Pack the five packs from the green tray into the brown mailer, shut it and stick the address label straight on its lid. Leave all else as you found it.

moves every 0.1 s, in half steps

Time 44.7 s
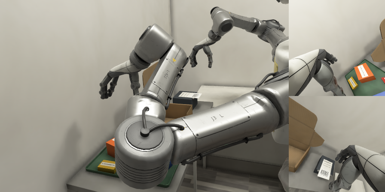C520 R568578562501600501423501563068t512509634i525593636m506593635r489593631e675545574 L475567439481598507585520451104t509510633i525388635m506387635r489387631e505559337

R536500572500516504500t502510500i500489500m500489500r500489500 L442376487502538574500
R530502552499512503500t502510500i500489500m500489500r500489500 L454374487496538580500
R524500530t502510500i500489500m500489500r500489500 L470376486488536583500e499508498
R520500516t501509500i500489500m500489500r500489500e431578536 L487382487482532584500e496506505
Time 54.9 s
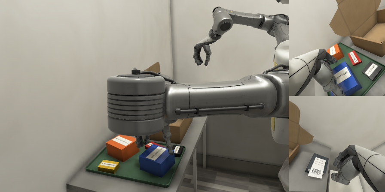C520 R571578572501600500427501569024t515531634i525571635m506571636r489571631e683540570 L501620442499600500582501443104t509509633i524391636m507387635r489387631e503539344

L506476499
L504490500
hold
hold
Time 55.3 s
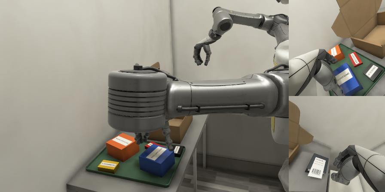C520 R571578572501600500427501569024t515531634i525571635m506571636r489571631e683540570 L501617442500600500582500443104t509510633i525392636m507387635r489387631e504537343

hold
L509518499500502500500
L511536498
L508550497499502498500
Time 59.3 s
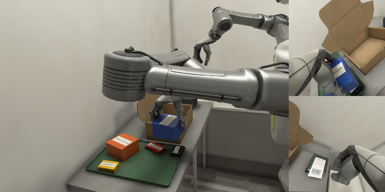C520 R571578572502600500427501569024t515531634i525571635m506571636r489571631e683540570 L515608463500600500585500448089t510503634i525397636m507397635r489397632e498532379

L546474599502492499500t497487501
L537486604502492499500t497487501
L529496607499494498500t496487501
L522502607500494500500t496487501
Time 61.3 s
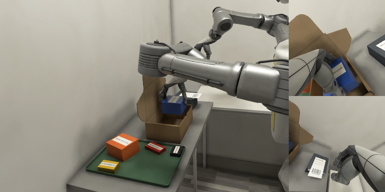C520 R571578572501600500427501569024t515531634i525571635m506571636r489571631e683540570 L527611525500600500592500461090t510503634i525397636m507397635r489398631e515539438

L506564499t494487500
L506558499t494487500
L508550497t494487500r500503500
L508538497t493487501
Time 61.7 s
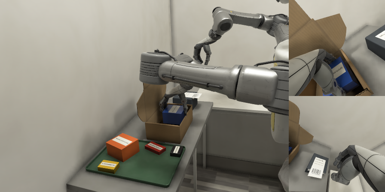C520 R571578572501600500427501569024t515531634i525571635m506571636r489571631e683540570 L527624525500600500592500462089t510503634i525397636m507398635r489398632e515546440

L508530497t493487501
L506518499t493487501r500504500
L506508499t493487501
Lt493487501
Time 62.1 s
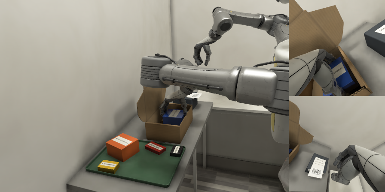C520 R571578572501600500427501569024t515531634i525571635m506571636r489571631e683540570 L527630525499600500592501462090t510503634i525397636m507398635r489398631e515549440

L507500496t493487500
Lt493487500
Lt496494500i500502500m500502500r500502500
L506500499499500498500t500500501i500500501m500499500r500499500
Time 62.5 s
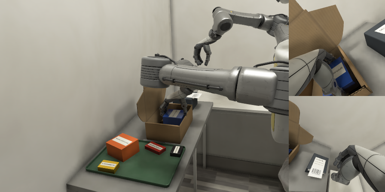C520 R571578572501600500427501569024t515531634i525571635m506571636r489571631e683540570 L527630525500600500592501462090t510504633i525397636m507398635r489398631e515549440

Lt500501500i500499500
Li500499500m500499500r500499500
L508500497t500499500m500499500r500499500
Lt500500501i500499500m500498500r500498500
Lt500502500i500497500m500497500r500497500
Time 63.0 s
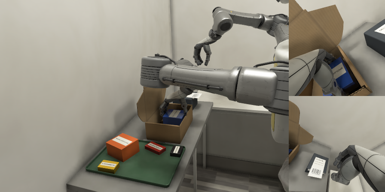C520 R571578572501600500427501569024t515531634i525571635m506571636r489571631e683540570 L527630525500600500592500462095t509506633i525395636m507396635r489396631e515549440

Lt500502500i500497500m500497500
Li500498500
hold
L506490499e498536501
L506470499i500501500
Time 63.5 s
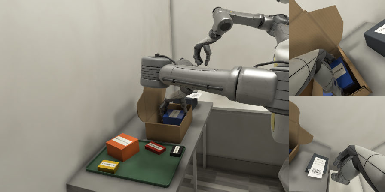C520 R571578572501600500427501569024t515531634i525571635m506571636r489571631e683540570 L527629525500600500592500462100t509508633i525391636m507393635r489394631e515549440

L506448494
L504426488t500499500m500497500r500497500
L501430464500502500500i500499500r500496500
L496452429500506500500
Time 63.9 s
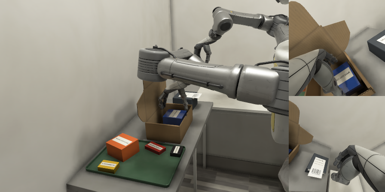C520 R571578572501600500427501569024t515531634i525571635m506571636r489571631e682540570 L527618524500600500592500461100t509508633i525392636m507391635r489392631e513541436

L489476403499508498500
L486486391499510498500i500499500
L488490387499510498500
L490490386497510499500
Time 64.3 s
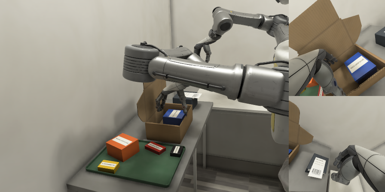C520 R571578572501600500427501569024t515531634i525571635m506571636r489571631e683540570 L523612501500600502589501455101t509507633i525390636m507390635r489390631e504536416

L491490388497510499500
L489492389497508499500
L485492389496508498500
L479494391496510498500
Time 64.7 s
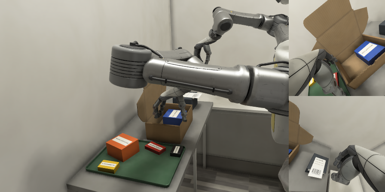C520 R571578572501600500427501569024t515531634i525571635m506571636r489571631e683540570 L518609478500600501586501449101t509507633i525391636m507390635r489390631e498532393

L462498406497512499500
L437504426497512499500
L414512457499512498500
L401518489499512498500
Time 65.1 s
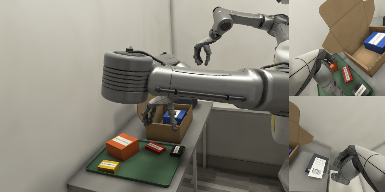C520 R571578572501600500427501569024t515531634i525571635m506571636r489571631e683540570 L505610462500600501581500441101t509507633i525391636m507390635r489390631e499533366

L398522510499510498500
L402522521499510498500
L408522522500510500500
L412522522501510502500
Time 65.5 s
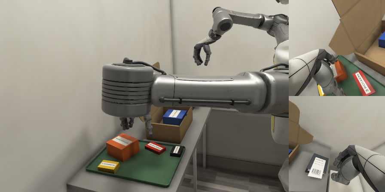C520 R571578572501600500427501569024t515531634i525571635m506571636r489571631e683540570 L483614465501600499576498435101t509507633i525391636m507390635r489390631e499537360

L426520518503508501500
L447516514502506499500
L475510509500506500500
L499504506
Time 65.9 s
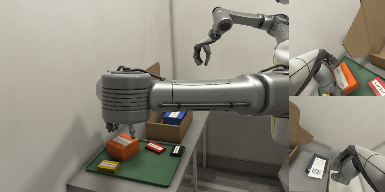C520 R571578572501600500427501569024t515531634i525571635m506571636r489571631e683540570 L469617468501600499573499432101t509507633i525391636m507390635r489390631e498541361

hold
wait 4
L522502501
hold
hold
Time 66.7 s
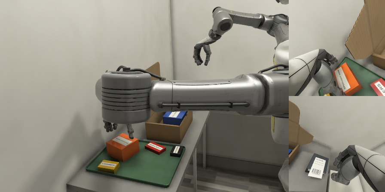C520 R571578572501600500427501569024t515531634i525571635m506571636r489571631e683540570 L468617469501600500573499432101t509507633i525391636m507390635r489390631e498541361

hold
L522520501t500503500i500497499m500497500r500497500
L522536501
L521550499
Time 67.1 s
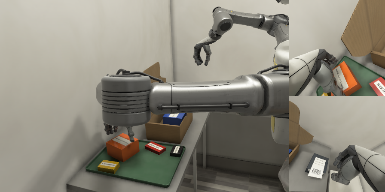C520 R571578572501600500427501569024t515531634i525571635m506571636r489571631e683540570 L468621469501600500573499432104t509510633i525389635m507388635r489387631e497543362

L521550499
L522546498
L523536500
L523520500
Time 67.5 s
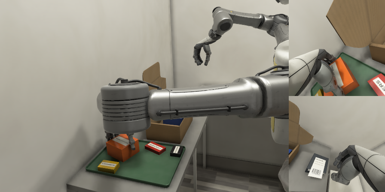C520 R571578572501600500427501569024t515531634i525571635m506571636r489571631e683540570 L468629469501600500573499432104t509510633i525389635m507387635r489387631e497547363

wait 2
L523504500
Lt501496501i499500500m500502500r500502500
Li500504500m500505500r500505500
Lt500498501i500507500m500508500r500508500
Li500499500m500510500r500510500
